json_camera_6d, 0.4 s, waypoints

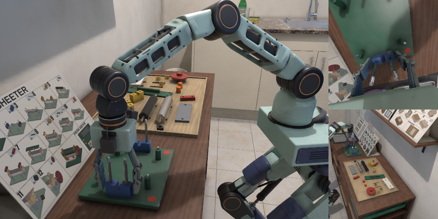R -119 194 742, 1 90 44, 98 8 -17, 82. Base. Camera 548, -1 -90 -44
{"arm": {"position": [-0.119, 0.194, 0.742], "rotation": [0.191, -0.429, 0.883, 0.982, 0.078, -0.174], "gripper": 0.082}, "base": [0.000, 0.000, 0.000]}

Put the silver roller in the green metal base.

{"arm": {"position": [-0.117, 0.119, 0.719], "rotation": [0.190, -0.429, 0.883, 0.982, 0.079, -0.173], "gripper": 0.082}, "base": [0.000, 0.000, 0.000]}
